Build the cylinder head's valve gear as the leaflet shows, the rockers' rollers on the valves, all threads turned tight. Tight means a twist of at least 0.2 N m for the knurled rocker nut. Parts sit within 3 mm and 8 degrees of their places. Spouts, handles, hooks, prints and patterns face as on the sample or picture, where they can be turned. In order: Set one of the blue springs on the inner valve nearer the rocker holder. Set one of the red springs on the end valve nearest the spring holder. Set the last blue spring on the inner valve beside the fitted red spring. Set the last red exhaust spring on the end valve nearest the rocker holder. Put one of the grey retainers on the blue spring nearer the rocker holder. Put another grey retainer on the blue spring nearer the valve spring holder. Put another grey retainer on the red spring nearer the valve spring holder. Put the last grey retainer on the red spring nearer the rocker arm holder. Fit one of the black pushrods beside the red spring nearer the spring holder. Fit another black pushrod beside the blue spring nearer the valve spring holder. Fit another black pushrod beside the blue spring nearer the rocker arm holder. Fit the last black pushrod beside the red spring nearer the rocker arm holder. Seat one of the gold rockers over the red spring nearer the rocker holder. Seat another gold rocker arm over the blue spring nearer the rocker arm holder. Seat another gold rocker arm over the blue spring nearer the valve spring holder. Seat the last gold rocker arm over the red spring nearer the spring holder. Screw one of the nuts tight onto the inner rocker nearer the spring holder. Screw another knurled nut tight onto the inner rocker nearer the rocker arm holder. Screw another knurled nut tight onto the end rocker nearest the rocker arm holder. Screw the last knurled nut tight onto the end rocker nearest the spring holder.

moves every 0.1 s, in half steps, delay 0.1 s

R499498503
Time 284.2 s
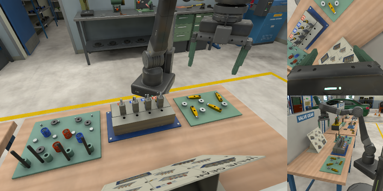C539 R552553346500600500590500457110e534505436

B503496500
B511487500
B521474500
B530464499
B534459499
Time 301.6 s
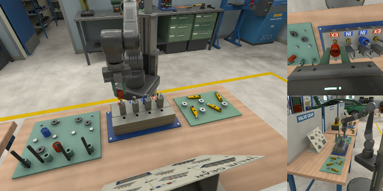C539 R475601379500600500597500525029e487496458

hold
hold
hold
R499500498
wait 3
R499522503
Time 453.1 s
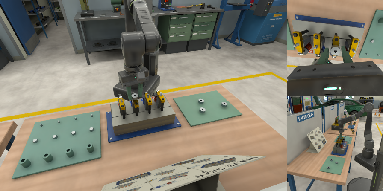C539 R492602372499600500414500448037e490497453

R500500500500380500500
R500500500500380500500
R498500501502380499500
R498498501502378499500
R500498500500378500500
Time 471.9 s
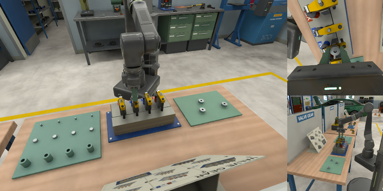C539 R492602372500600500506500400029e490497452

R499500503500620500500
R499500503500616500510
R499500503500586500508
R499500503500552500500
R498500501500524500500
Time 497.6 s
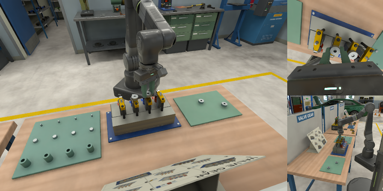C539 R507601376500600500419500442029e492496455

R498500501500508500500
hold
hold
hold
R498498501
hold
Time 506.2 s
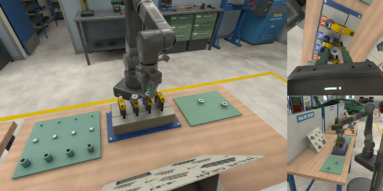C539 R507602376499600500571500430037e492497455

R498500501500380500500
R498500501502380499500
R500498500502378499500
R498500501500378500500
R499500503500380500500
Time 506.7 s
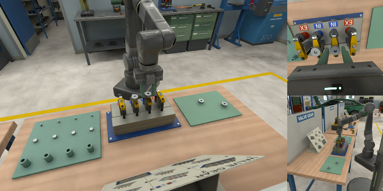C539 R507602376500600500597500523037e492497454

R499500503500380500500
R500498500500378500500
R498498501500378500500
R498500501500380500500
R498500501500380500500
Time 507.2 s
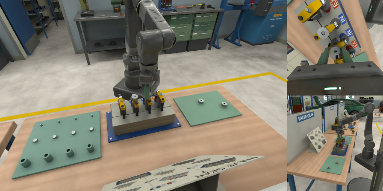C539 R507602376500600500511500599037e492497454

R498500501500378500500
R499500503500378500500
R499500503499380498500
R500498500499380498500
R500498500500380500500
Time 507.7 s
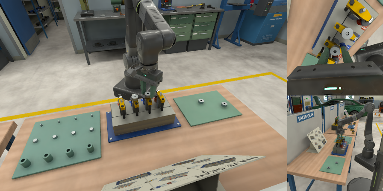C539 R507602376500600500416500554037e492497454

R498500501500384500488
R498500501500414500500
R498498501500448500500
R501498502500476500500
R498498501
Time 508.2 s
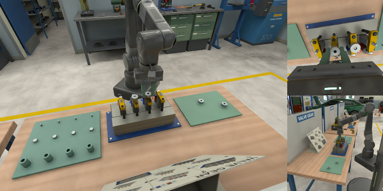C539 R507602376500600500402500481029e492497454

hold
hold
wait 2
R498498501500550500500
R498498501500600500500
R498498501500618500500
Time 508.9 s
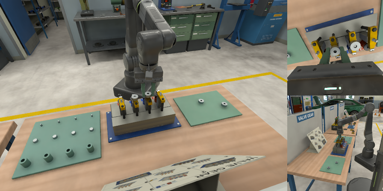C539 R507602376500600500400500503029e492497454

R498498501500620500500
R498498501500622500500
R498500501500622500500
R498500501500620500500
R500500500500620500500
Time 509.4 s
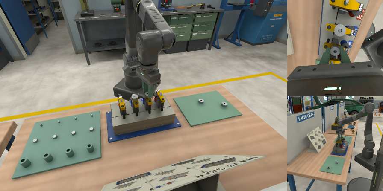C539 R507602376500600500458500591029e492497454

R500500500500622500500
R500500500500622500500
R500500500500622500500
R500500500500620500500
R500500500500620500500
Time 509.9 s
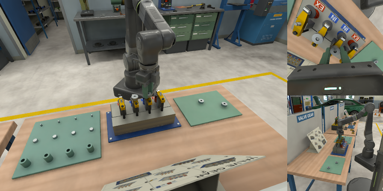C539 R507602376500600500564500577029e492497455

R499500498500622500500
R499500498500622500500
R499500498500620500500
R499500498500620500500
R497500499500622500500
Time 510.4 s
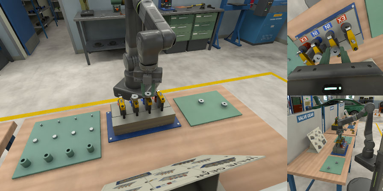C539 R507602376500600500597500477029e492497455

R497500499500622500500
R497500499500622500500
R497500499500620500500
R497500499500620500500
R497500499500622500500
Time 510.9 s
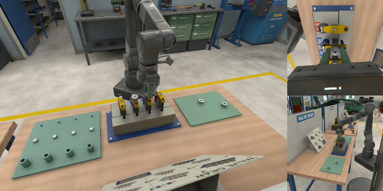C539 R507602376500600500522500402029e492497454

R497500499500622500500
R498500501500622500500
R498500501500616500510
R498498501500586500508
R498498501500552500500
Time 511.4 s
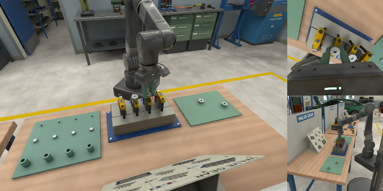C539 R507602376500600500424500435029e492497454

R498498501500524500500
hold
R498500501
hold
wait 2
R499500503500450500500
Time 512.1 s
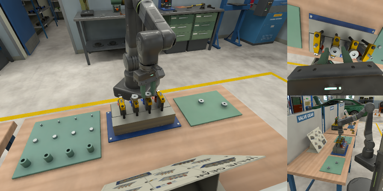C539 R507602376500600500415500448037e492497454

R499500503500400500500
R498500501500380500500
R500498500500380500500
R500498500500378500500
R498500501500378500500
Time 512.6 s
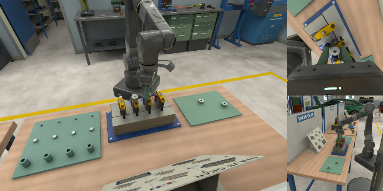C539 R507602376500600500489500401037e492497454

R498500501500380500500
R498500501500380500500
R498498501500378500500
R499498503500378500500
R501500502500378500500
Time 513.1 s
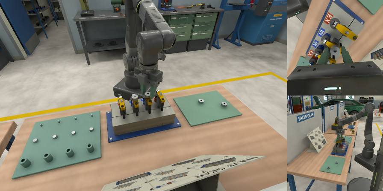C539 R507602376500600500585500447037e492497454

R500500500500380500500
R498500501500380500500
R498498501500378500500
R498498501500378500500
R498500501500380500500
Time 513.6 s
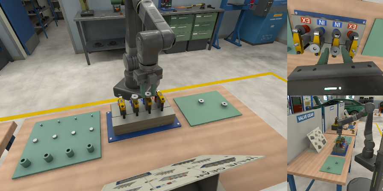C539 R507602376500600500584500554037e492497455

R498500501500380500500
R501500502500378500500
R501500502500378500500
R498500501500380500500
R498498501500380500500
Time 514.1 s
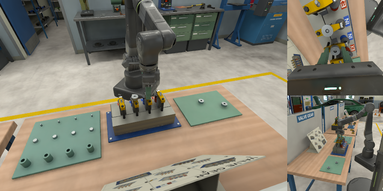C539 R507602376500600500489500599037e492497454

R498498501500378500500
R498500501500378500500
R498500501499380498500
R499500503499380498500
R499498503500384500488
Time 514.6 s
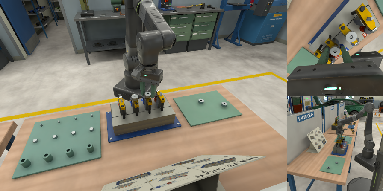C539 R507602376500600501406500533037e492497454

R500498500500414500500
R500500500500448500500
R498500501500476500500
hold
hold
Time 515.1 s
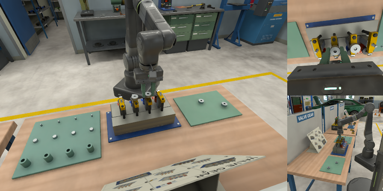C539 R507602376500600501403500478029e492497454

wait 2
R498500501500550500500
R498500501500600500500
R498500501500620500500
R498500501498620501500
R498500501498620501500
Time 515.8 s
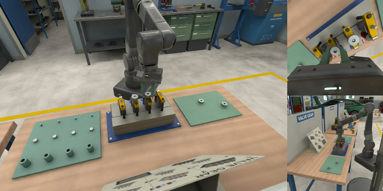C539 R507602376500600501406500535029e492497454

R498500501500620500500
R498500501500622500500
R498500501500622500500
R500500500500622500500
R500500500500622500500
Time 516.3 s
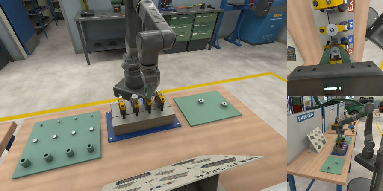C539 R507602376500600500490500600029e492497454

R500500500500620500500
R500500500500620500500
R500500500500622500500
R500500500498622501500
R497500499498620501500
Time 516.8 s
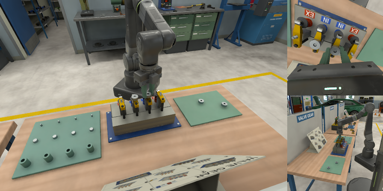C539 R507602376500600500585500552029e492497454

R497500499500620500500
R498500501500622500500
R498500501500622500500
R498500501500622500500
R498500501500622500500
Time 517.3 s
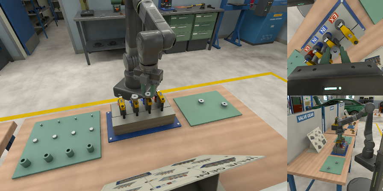C539 R507602376500600500584500446029e492497454

R498500501500622500500
R498500501500620500500
R498500501500620500500
R498500501500622500500
R498500501500622500500
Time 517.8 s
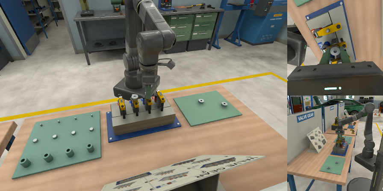C539 R507602376500600500488500401029e492497454

R498500501500616500510
R498500501500586500508
R498500501500552500500
R498500501500524500500
hold
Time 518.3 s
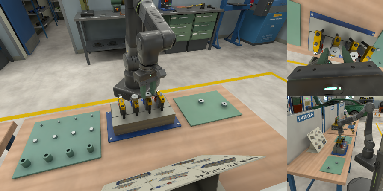C539 R507602376500600500417500445039e492497454

hold
hold
hold
R498500501500450500500
R498500501500400500500
R500500500500380500500
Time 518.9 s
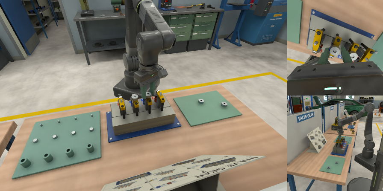C539 R507602376500600500430500428037e492497454

R501498502500380500500
R499498503500380500500
R498500501500378500500
R498500501500378500500
R498500501500380500500
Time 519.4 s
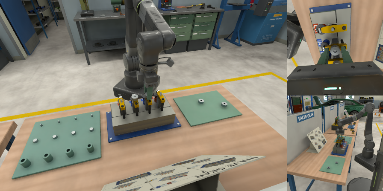C539 R507602376500600500534500406037e492497454

R498498501500380500500
R500498500500378500500
R500500500500378500500
R499500503500380500500
R499500503500380500500
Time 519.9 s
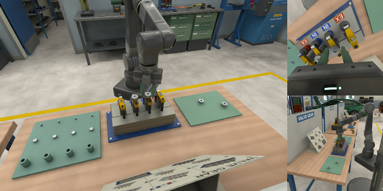C539 R507602376500600499599500489037e492497454

R498498501500378500500
R498498501500378500500
R498500501500380500500
R500500500500380500500
R500500500500378500500
